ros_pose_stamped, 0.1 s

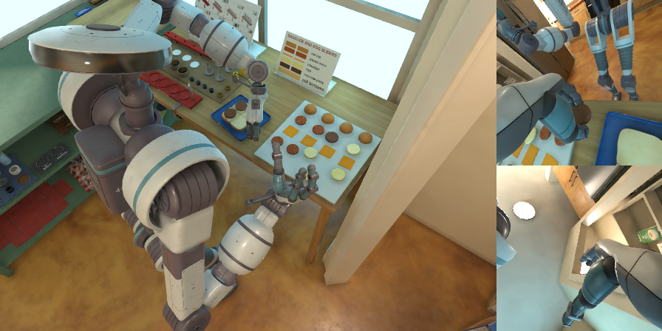R 280 -288 1309, 24 34 91, -17 -91 39, 119, tips 21 -14 152, 30 130 154, 6 130 154. L 473 102 921, 1 0 -100, 69 73 0, 45, tips 22 -25 153, 34 -91 154, 9 -91 154. Base. Camera -77 -603 1998, 32 45 -83, 77 -64 -5
right_pose: {position: {x: 0.2801, y: -0.2877, z: 1.3092}, orientation: {x: 0.105, y: 0.187, z: 0.971, w: 0.110}}
right_gripper: {position: 0.1190}
right_thumb: {thumb_x: 0.0214, thumb_y: -0.0136, thumb_z: 0.1519}
right_index: {index_x: 0.0299, index_y: 0.1297, index_z: 0.1536}
right_middle: {middle_x: 0.0058, middle_y: 0.1303, middle_z: 0.1545}
left_pose: {position: {x: 0.4735, y: 0.1019, z: 0.9207}, orientation: {x: 0.369, y: 0.929, z: 0.000, w: 0.005}}
left_gripper: {position: 0.0455}
left_thumb: {thumb_x: 0.0216, thumb_y: -0.0249, thumb_z: 0.1528}
left_index: {index_x: 0.0336, index_y: -0.0905, index_z: 0.1542}
left_middle: {middle_x: 0.0092, middle_y: -0.0910, middle_z: 0.1543}
base: {forward: 0.0000, left: 0.0000, turn_left: 0.000}

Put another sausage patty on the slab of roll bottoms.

right_pose: {position: {x: 0.2805, y: -0.2878, z: 1.3092}, orientation: {x: 0.104, y: 0.186, z: 0.971, w: 0.110}}
right_thumb: {thumb_x: 0.0212, thumb_y: -0.0135, thumb_z: 0.1519}
right_index: {index_x: 0.0300, index_y: 0.1295, index_z: 0.1536}
right_middle: {middle_x: 0.0057, middle_y: 0.1302, middle_z: 0.1545}
left_pose: {position: {x: 0.5019, y: 0.1436, z: 0.9197}, orientation: {x: 0.365, y: 0.931, z: -0.002, w: 0.002}}
left_gripper: {position: 0.0440}
left_thumb: {thumb_x: 0.0215, thumb_y: -0.0259, thumb_z: 0.1526}
left_index: {index_x: 0.0335, index_y: -0.0902, index_z: 0.1539}
left_middle: {middle_x: 0.0091, middle_y: -0.0901, middle_z: 0.1544}
